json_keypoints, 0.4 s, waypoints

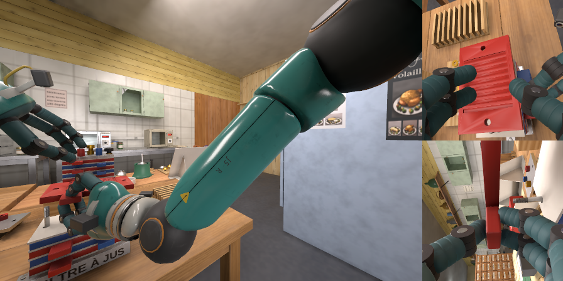R 467 276 173, 37 93 -1, -2 0 -100, 5, tips 0 -11 143, 12 12 145, -12 11 145. L 483 295 266, 59 -38 -71, -78 -50 -37, 30, tips 0 24 145, 12 -23 147, -12 -23 147. Base. Head 1 1. Camera 199 2 293, 100 1 -3, 1 -100 0
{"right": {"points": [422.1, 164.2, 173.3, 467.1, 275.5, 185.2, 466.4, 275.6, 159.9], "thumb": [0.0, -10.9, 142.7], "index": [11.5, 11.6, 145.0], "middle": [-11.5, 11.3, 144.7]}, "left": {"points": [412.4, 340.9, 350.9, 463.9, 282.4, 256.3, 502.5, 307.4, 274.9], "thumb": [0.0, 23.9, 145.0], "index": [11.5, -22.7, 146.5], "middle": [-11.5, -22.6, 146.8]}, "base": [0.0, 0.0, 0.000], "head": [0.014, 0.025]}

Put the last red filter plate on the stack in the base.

{"right": {"points": [420.2, 177.1, 166.0, 461.5, 289.9, 174.9, 461.9, 289.5, 154.9], "thumb": [0.0, 17.2, 125.6], "index": [11.5, -15.4, 130.0], "middle": [-11.5, -13.3, 131.7]}, "left": {"points": [412.0, 340.6, 349.9, 463.7, 281.8, 255.6, 502.3, 307.1, 274.2], "thumb": [0.0, 24.0, 145.0], "middle": [-11.5, -22.7, 146.7]}, "base": [0.2, -0.1, 0.000]}
